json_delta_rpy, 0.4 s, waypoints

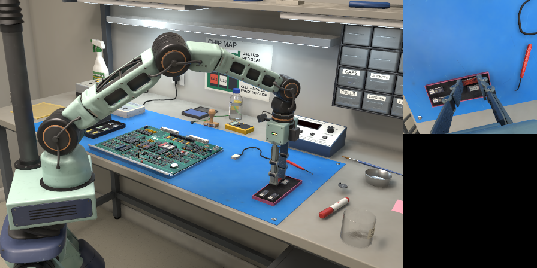R 652 -61 32, 0 0 -100, 78 63 1, 41. Base. Camera 84 -1146 617, 26 90 -35, 96 -28 1

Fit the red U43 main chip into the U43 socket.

{"arm": {"position": {"x": -30.3, "y": 30.4, "z": 33.6}, "rotation": {"roll": 0.1, "pitch": -0.1, "yaw": -16.9}, "grip": 0.26}, "base": {"forward": -0.2, "left": 0.0, "turn_left": 0.0}}
